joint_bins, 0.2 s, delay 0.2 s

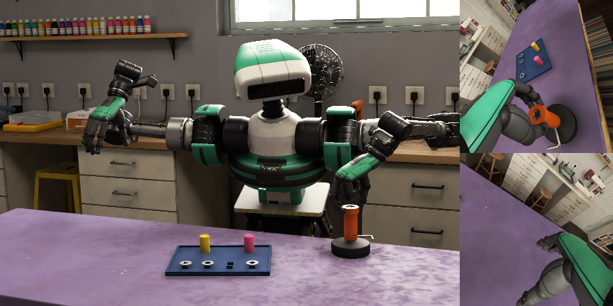R joints 130 87 -72 119 84 -100 45, 444 -365 1062, 0 0 -100, 96 -29 0, 96, tips 15 -12 123, 21 106 124, 4 106 125, -13 107 122, -28 104 102. L joints 140 76 -111 103 124 -71 -43, 503 289 936, 1 0 -100, -39 92 0, 30, tips 17 -24 124, 25 -67 125, 5 -70 125, -10 -43 56, -22 -42 51. Torso joints 127. Base. Camera 2161 484 1401, -94 -28 -19, -28 96 -3

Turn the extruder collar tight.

128 128 128 128 128 128 128 255 128 128 128 128 128 128 128 128 128 128 128 128 128 128 128 121 119 132 116 137 114 102 40 128 128 128 128 128 128 128 128 128 128 128 128 128 128 128 128 128 128 128
